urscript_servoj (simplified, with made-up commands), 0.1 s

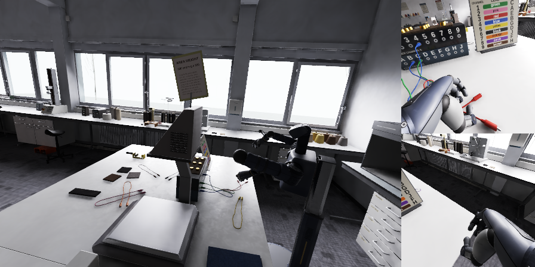R joints 137 88 -115 130 -108 84 -78, 458 -359 223, 31 37 -88, 64 -76 -10, 7, tips 18 32 107, 18 63 108, 7 44 74, -10 40 66, -22 39 60. L joints 106 24 -124 138 -144 81 -17, 422 40 48, 21 -42 -88, -90 -44 0, 11, tips 17 -28 106, 17 -65 107, 6 -43 74, -10 -40 66, -21 -39 59. Torso joints 721. Base. Camera 58 1349 761, 51 -82 -25, -84 -54 7
right: servoj([2.3986, 1.5333, -2.0066, 2.2776, -1.8844, 1.4575, -1.3538])
right: rq_move(238)
right: set_thumb([0.018, 0.032, 0.107])
right: set_index([0.018, 0.063, 0.108])
right: set_middle([0.007, 0.044, 0.074])
right: set_ring([-0.010, 0.040, 0.066])
right: set_little([-0.022, 0.039, 0.060])
left: servoj([1.8545, 0.4148, -2.1601, 2.4154, -2.5089, 1.4135, -0.2911])
left: rq_move(226)
left: set_thumb([0.017, -0.028, 0.106])
left: set_index([0.017, -0.065, 0.107])
left: set_middle([0.006, -0.043, 0.074])
left: set_ring([-0.010, -0.040, 0.066])
left: set_little([-0.021, -0.039, 0.059])
set_torso([0.721])
set_base([0.000, 0.000, 0.0000])

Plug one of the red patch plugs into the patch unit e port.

right: servoj([2.3980, 1.5340, -2.0071, 2.2763, -1.8848, 1.4564, -1.3551])
right: rq_move(237)
right: set_index([0.018, 0.064, 0.108])
right: set_little([-0.021, 0.039, 0.060])
left: servoj([1.7874, 0.3389, -2.1358, 2.3234, -2.4640, 1.4989, -0.2071])
left: rq_move(225)
left: set_index([0.017, -0.066, 0.107])
set_base([0.000, 0.000, -0.0004])
